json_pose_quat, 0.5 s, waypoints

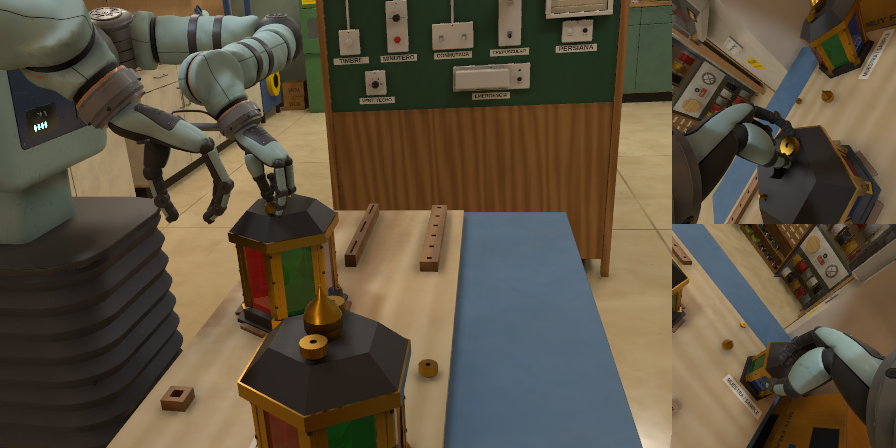R 432 -297 289, 0 0 -100, 99 16 0, 28, tips 13 19 104, 18 59 105, 3 59 105. L 425 -34 200, 0 0 -100, -94 34 0, 7, tips -2 -26 104, 25 -55 106, 5 -37 60. Base. Camera 720 -859 491, -23 91 -35, 97 21 -8
{"right": {"position": [0.432, -0.297, 0.289], "rotation": [0.002, -0.649, -0.761, 0.000], "gripper": 0.028, "thumb": [0.013, 0.019, 0.104], "index": [0.018, 0.059, 0.105], "middle": [0.003, 0.059, 0.105]}, "left": {"position": [0.425, -0.034, 0.200], "rotation": [0.000, 0.574, -0.819, -0.002], "gripper": 0.007, "thumb": [-0.002, -0.026, 0.104], "index": [0.025, -0.055, 0.106], "middle": [0.005, -0.037, 0.060]}, "base": [0.000, 0.000, 0.000]}

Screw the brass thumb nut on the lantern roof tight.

{"right": {"gripper": 0.027, "middle": [0.003, 0.060, 0.105]}, "left": {"position": [0.425, -0.034, 0.199], "rotation": [0.001, 0.574, -0.819, -0.001], "gripper": 0.000, "thumb": [0.013, -0.031, 0.103], "index": [0.014, -0.049, 0.105]}}
